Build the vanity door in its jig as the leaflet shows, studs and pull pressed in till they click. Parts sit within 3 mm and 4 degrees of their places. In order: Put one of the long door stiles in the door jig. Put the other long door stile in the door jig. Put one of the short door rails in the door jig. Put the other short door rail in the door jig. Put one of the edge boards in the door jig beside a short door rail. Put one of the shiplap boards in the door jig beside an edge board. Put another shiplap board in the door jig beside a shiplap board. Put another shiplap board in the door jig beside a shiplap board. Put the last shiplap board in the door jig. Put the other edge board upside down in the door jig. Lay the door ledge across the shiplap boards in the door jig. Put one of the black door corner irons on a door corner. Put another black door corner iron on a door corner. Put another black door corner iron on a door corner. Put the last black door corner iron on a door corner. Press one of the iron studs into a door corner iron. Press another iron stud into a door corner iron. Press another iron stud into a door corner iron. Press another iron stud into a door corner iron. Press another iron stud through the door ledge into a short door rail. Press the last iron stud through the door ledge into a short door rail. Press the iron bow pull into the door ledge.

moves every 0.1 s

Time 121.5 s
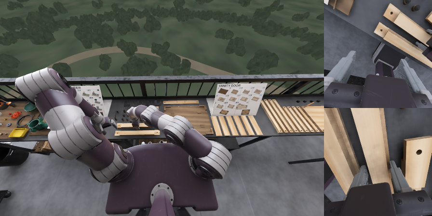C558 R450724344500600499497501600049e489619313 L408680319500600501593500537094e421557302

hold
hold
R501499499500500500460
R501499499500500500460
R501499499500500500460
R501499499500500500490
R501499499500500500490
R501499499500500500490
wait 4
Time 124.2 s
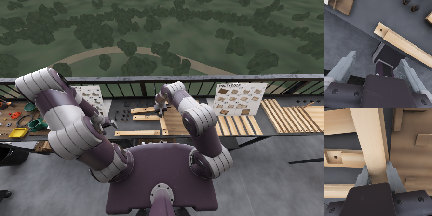C558 R500709365499600499599501515036e517594329 L408680319500600500593500537094e421557302

R540499515500540499500
R540499515500540499500
R540499516501539500500
R541499516501539500500
R543499516500540500500
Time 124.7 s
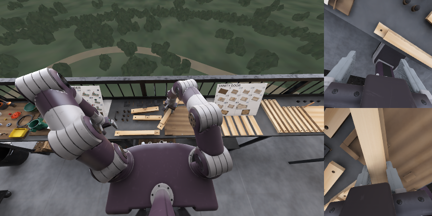C558 R521709374500600500582500443036e531595335 L408680319500600501593500537094e421557302

R545499517500540500500
R548499518500539500500
R551499520500538499500
R552500520501536499500
R546504517501529499500
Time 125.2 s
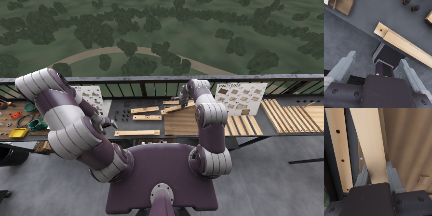C558 R547710384499600499521499402036e547599339 L408680319500600501593500537094e421557302

R536508513501520500500
R522511508501510499500
R509513504501503499500
R501508500
hold
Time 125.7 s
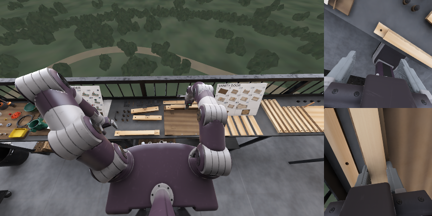C558 R557716388500600500502500400036e553608340 L408680319500600500593500537094e421557302

hold
hold
hold
hold
R501501499500500498500
R501503498499500496500
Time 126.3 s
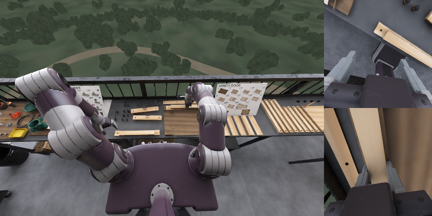C558 R557716388502600499503499400036e553608340 L408680319500600500593500537094e421557302

R501504497
R500504498500500498500
R498503498
R496501498
R497501498500500502500
